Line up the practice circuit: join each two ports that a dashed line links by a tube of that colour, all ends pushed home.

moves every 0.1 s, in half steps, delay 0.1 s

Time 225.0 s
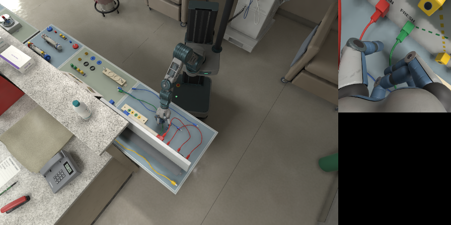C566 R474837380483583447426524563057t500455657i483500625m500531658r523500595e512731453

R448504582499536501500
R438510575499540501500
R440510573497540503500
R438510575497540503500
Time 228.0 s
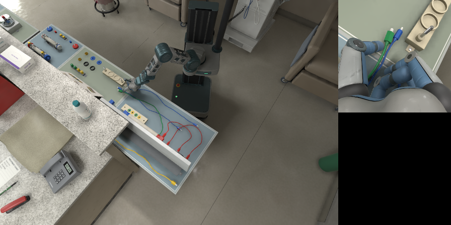C566 R400852468436575514559536572057t500455657i483500625m500531658r523500595e481744466

Rm500481493
Rm500481491
Rm500484493
Rm500486493
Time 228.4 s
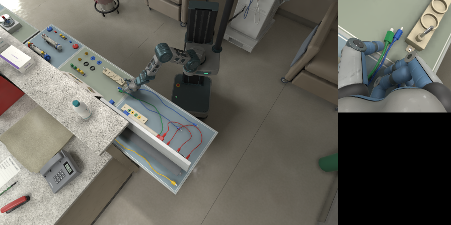C566 R400852468436575514559536572038t500455657i483500625m500512652r523500595e481744466

Rm500486493
Rm500488493
Rm500492495
hold
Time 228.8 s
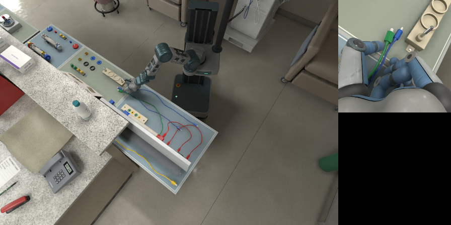C566 R400852468436575514559536572022t500455657i483500625m500496645r523500595e481744466

hold
R489504503500496500500
R474508508500492500500
R464512512500490500500
R461514512500488500500
